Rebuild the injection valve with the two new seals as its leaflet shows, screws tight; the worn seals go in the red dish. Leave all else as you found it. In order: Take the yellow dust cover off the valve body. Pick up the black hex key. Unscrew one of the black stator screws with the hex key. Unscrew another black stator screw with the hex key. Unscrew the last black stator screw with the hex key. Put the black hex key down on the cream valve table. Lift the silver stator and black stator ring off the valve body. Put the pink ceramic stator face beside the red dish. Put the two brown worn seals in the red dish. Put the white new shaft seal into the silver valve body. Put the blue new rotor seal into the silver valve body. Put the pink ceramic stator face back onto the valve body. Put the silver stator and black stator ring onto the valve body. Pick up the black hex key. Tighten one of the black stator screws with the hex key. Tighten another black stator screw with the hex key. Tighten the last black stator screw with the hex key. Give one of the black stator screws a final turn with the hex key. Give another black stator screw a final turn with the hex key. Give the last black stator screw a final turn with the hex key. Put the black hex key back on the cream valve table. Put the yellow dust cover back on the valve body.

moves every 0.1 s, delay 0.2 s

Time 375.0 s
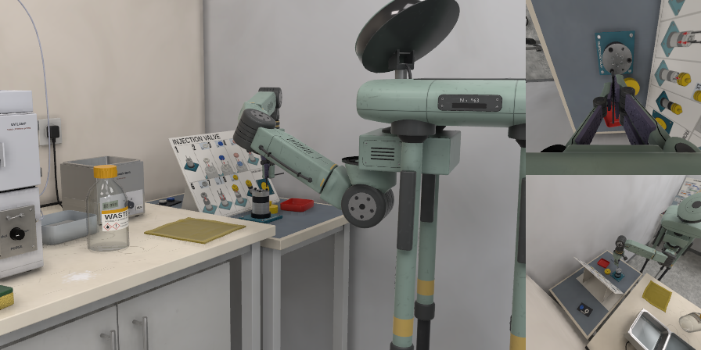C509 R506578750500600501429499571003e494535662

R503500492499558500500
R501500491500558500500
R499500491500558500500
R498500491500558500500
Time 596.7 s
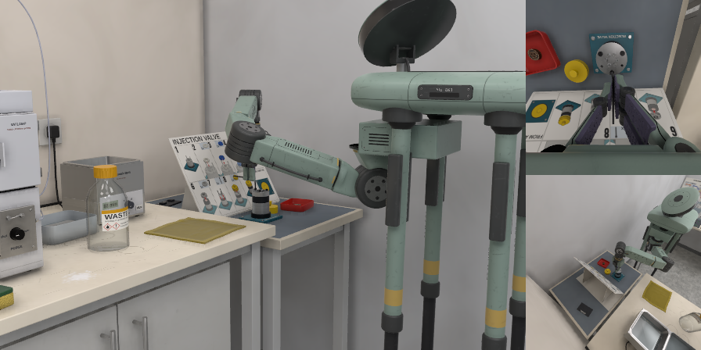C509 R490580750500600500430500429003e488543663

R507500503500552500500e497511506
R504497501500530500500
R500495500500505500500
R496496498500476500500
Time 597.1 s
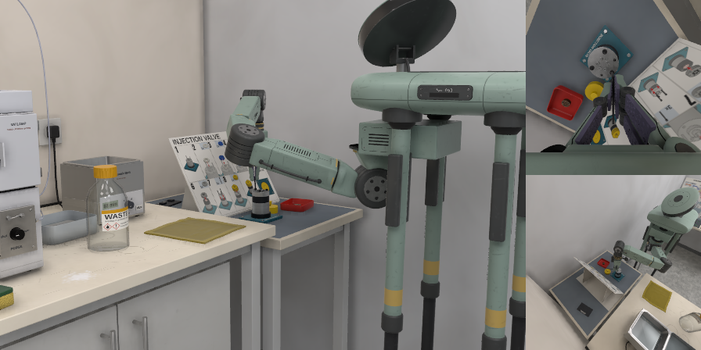C509 R493580752500600500400500497003e488545666

R494498497500453500500
R493500495500444500500
R494500494501442500500
R495500493501441500500
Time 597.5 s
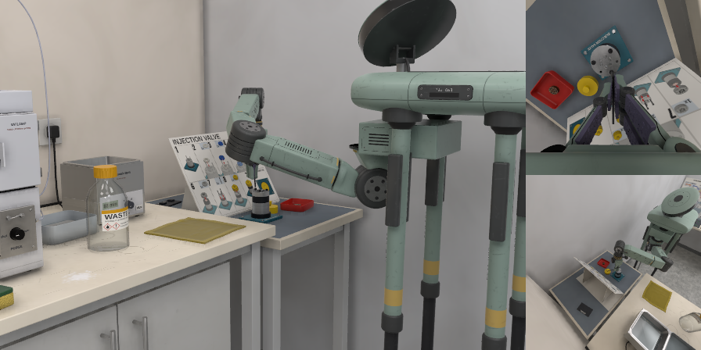C509 R491579751500600500411499455003e488542665

R497499492500442499500e504489489
R499500491500442499500e504489489
R500500491500441500500
R503500492500442500500e503493491
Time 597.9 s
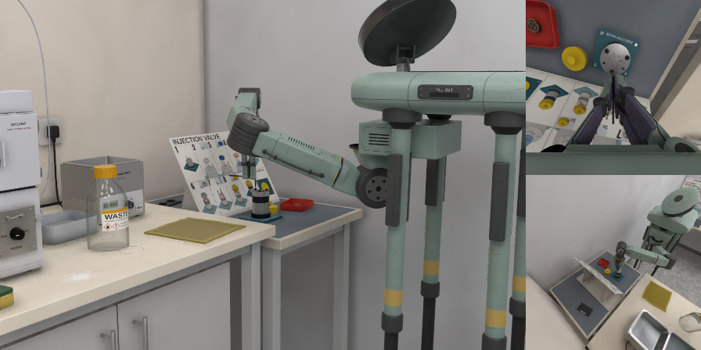C509 R489578748500600500477500403003e490537660

R505500492500442500500e502496492
R505500494500441500500e500501494
R507500495500442500500e502498495
R508500497500442500500e500501497
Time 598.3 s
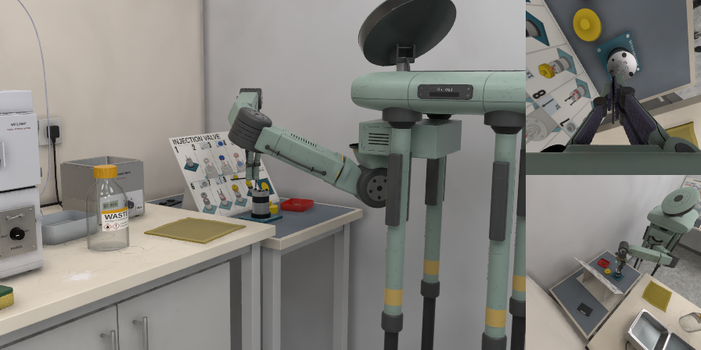C509 R491579744500600500559500419003e492533656

R509500498500441500500e501497498
R509500500500442499500e500500501
R508500502500441499500e500500502
R508500504500442500500e499501505
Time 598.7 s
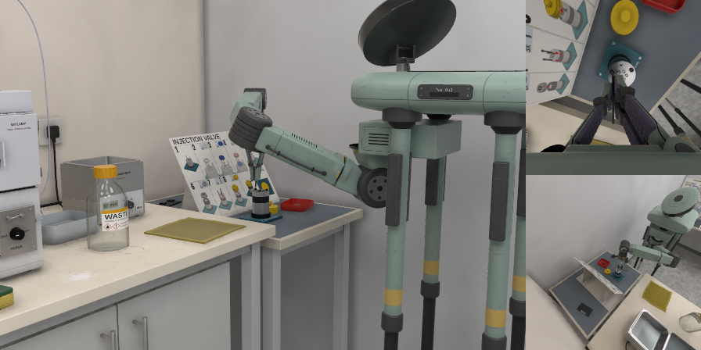C509 R495579743500600500600500504003e492533654

R507500506500441500500e499501507
R506500507500441500500e500499507
R504500508500441500500e499502508
R502500508500441500500e500500509
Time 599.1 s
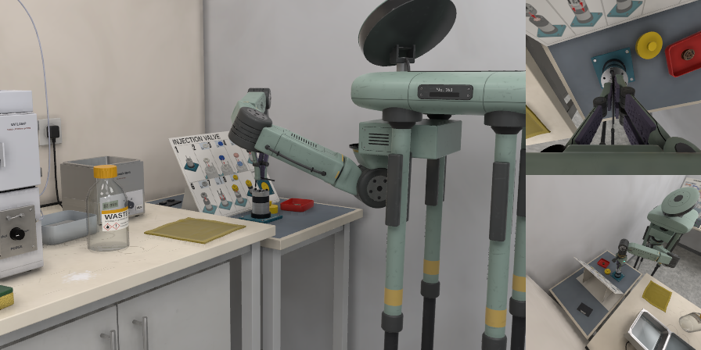C509 R497579745500600500571500571003e492533656

R500500509500441500500e502497508
R498499509500443500500e499502509
R497499508500446500500e500500507
R497501505500460500500e502495504
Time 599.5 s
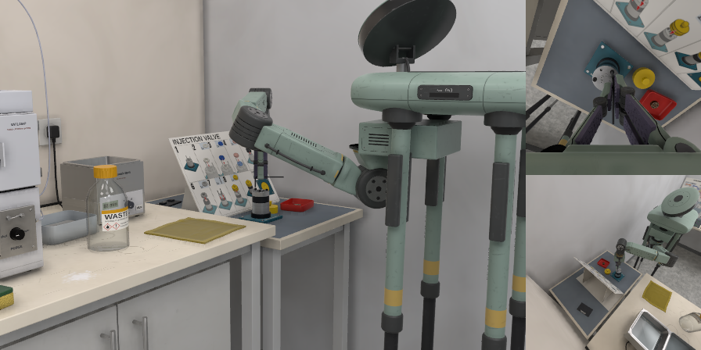C509 R498578749500600500480500598003e492533660

R498500503500476500500e500500502
R499500501500490500500
hold
hold
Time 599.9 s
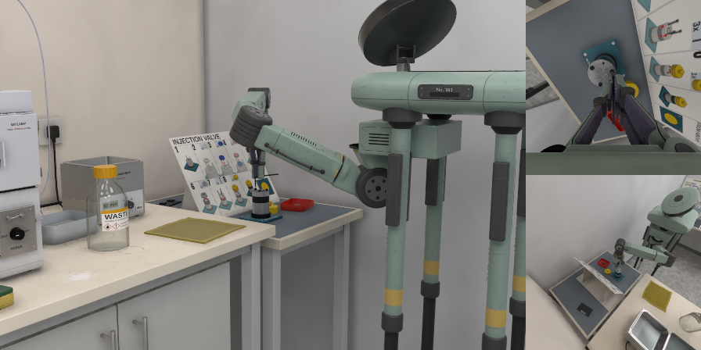C509 R497578751500600500443500582003e492533662

hold
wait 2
R501502500
R501504500
R500505500
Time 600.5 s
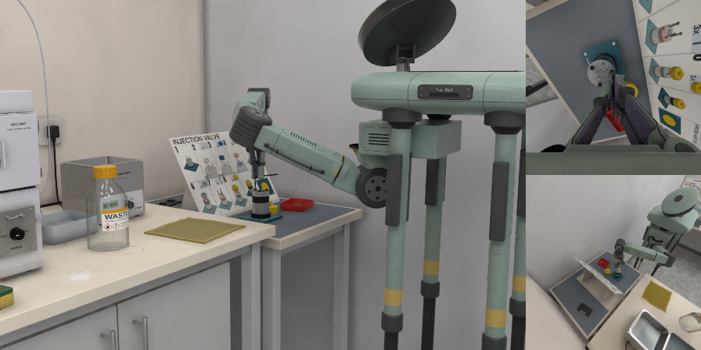C509 R497579751500600500442500582003e492533662

hold
hold
hold
R502500497501522500500
R503500494501545500500
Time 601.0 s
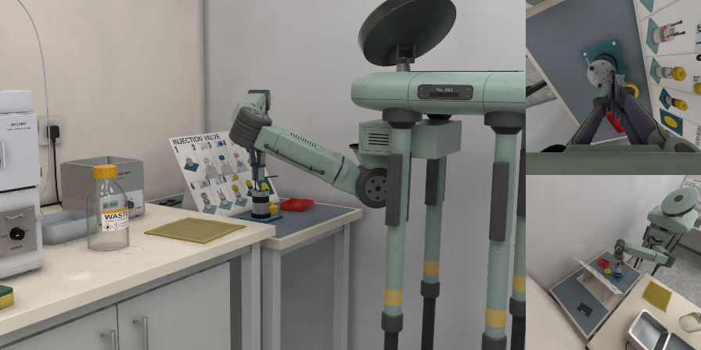C509 R497580751500600500442500582003e492533662

R503500492500555500500e492520497
R501500492499555500500e492521499
R500500492500555500500
R498500492500556500500e498505493
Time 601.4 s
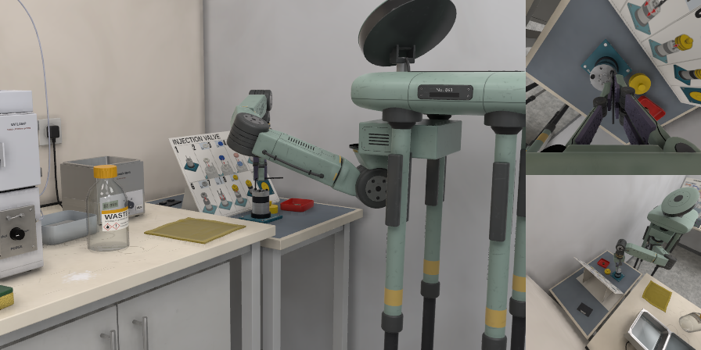C509 R498580748500600500501500600003e489541660

R496500493500555500500e500500493
R495500493500556500500e501497493
R494500495500555500500e500501495
R493500496500556500500e500500496
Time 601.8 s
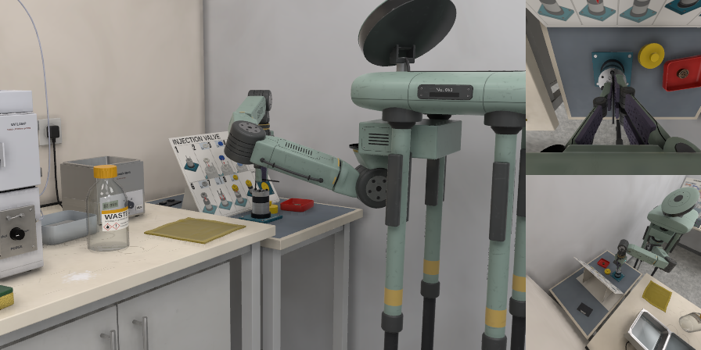C509 R497580745500600500567500574003e488543658

R493500498500555501500e500500498
R492500499500555501500e501497498
R492500501500554500500e501498500
R492500502500556500500e500500502
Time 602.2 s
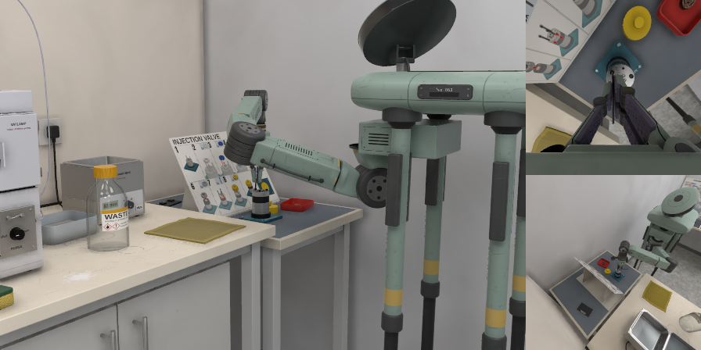C509 R494580743500600500600500501003e488543656

R493500504500555500500e501497503
R494500505500556500500
R495500506500556500500e499502507
R497500507500555500500e500499506
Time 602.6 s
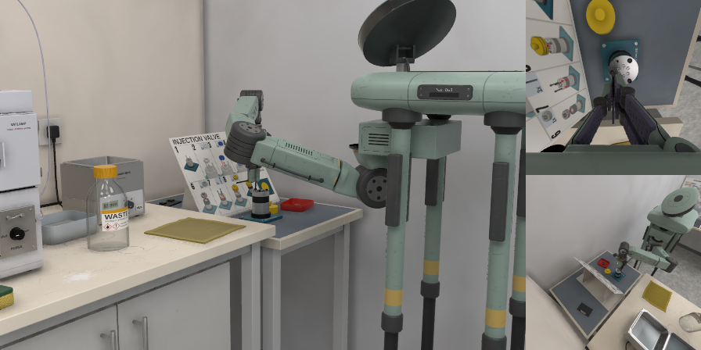C509 R491580744500600500562500421003e488543658

R498500508501556500500e499503508
R500500508500556500500e501499507
R502500508500556500500e501498508
R503500508500556501500
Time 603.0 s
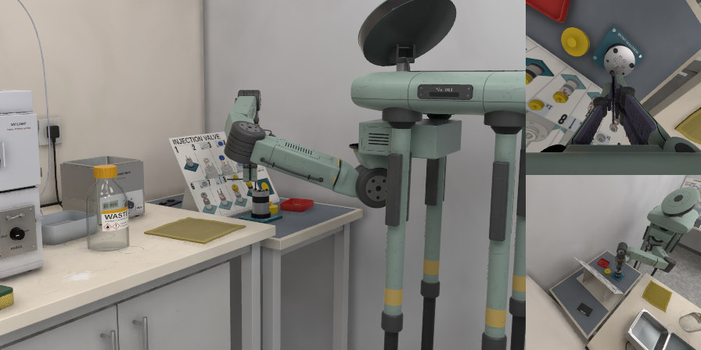C509 R489580747500600500495500400003e488543660

R505500507500555500500e500500506
R506500506500556499500e501498505
R507500504500555500500
R507500502500550500500
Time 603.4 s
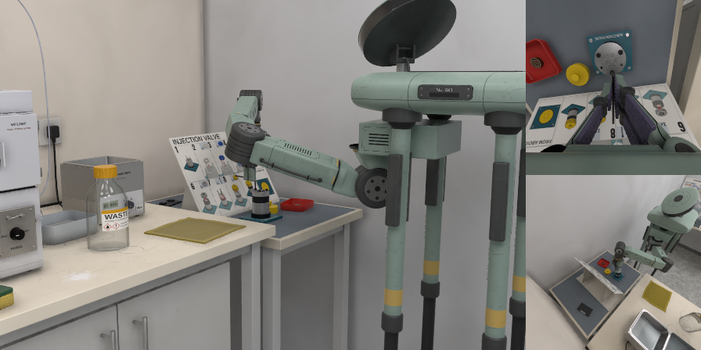C509 R490580751500600500423500436003e488543664

R504497501500530500500
R500495500500505499500
R496496498500476500500
R494499497500454500500
